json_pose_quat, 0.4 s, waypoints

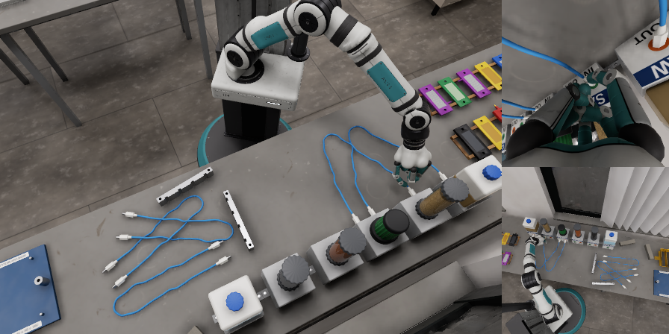R 391 632 69, 40 29 -87, 71 49 50, 22, tips 0 24 108, 16 -5 146, -15 -18 80, 4 -8 126, -16 -5 147. Base. Camera 930 208 1097, -42 -9 -90, -21 98 0
{"arm": {"position": [0.391, 0.632, 0.069], "rotation": [0.115, 0.449, 0.856, 0.231], "gripper": 0.022, "thumb": [0.000, 0.024, 0.108], "index": [0.016, -0.005, 0.146], "middle": [-0.015, -0.018, 0.080], "ring": [0.004, -0.008, 0.126], "little": [-0.016, -0.005, 0.147]}, "base": [0.000, 0.000, 0.000]}

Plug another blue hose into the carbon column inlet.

{"arm": {"position": [0.367, 0.560, 0.095], "rotation": [0.140, 0.528, 0.809, 0.218], "gripper": 0.030, "thumb": [0.000, 0.027, 0.101], "index": [0.015, -0.005, 0.147], "middle": [-0.013, -0.017, 0.093], "ring": [0.012, -0.016, 0.110], "little": [-0.015, -0.005, 0.146]}}
